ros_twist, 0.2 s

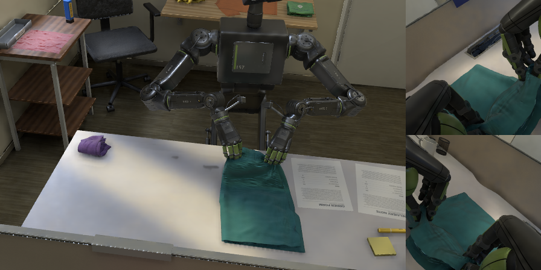R 490 -62 886, 4 24 -97, 93 34 13, 2, tips 17 35 124, 22 52 126, 4 53 126, -12 46 120, -27 49 109. L 500 57 874, 5 -23 -97, -93 35 -13, 2, tips 16 -33 125, 21 -50 126, 4 -50 126, -13 -47 122, -27 -49 109. Base. Camera 1911 -216 2027, -80 1 -60, -2 100 4

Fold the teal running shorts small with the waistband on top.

right_twist: {linear: {x: 0.060, y: 0.001, z: 0.026}, angular: {x: 0.06, y: -0.01, z: 0.01}}
right_gripper: {position: 0.000}
right_thumb: {thumb_x: 0.000, thumb_y: 0.000, thumb_z: 0.000}
right_index: {index_x: 0.000, index_y: 0.000, index_z: 0.000}
right_middle: {middle_x: 0.000, middle_y: 0.000, middle_z: 0.000}
right_ring: {ring_x: 0.000, ring_y: 0.000, ring_z: 0.000}
right_little: {little_x: 0.000, little_y: 0.000, little_z: 0.000}
left_twist: {linear: {x: 0.049, y: -0.003, z: 0.026}, angular: {x: -0.11, y: 0.02, z: 0.11}}
left_gripper: {position: 0.000}
left_thumb: {thumb_x: 0.000, thumb_y: 0.000, thumb_z: 0.000}
left_index: {index_x: 0.000, index_y: 0.000, index_z: 0.000}
left_middle: {middle_x: 0.000, middle_y: 0.000, middle_z: 0.000}
left_ring: {ring_x: 0.000, ring_y: 0.000, ring_z: 0.000}
left_little: {little_x: 0.000, little_y: 0.000, little_z: 0.000}
cmd_vel: {linear: {x: 0.000, y: 0.000}, angular: {z: 0.00}}
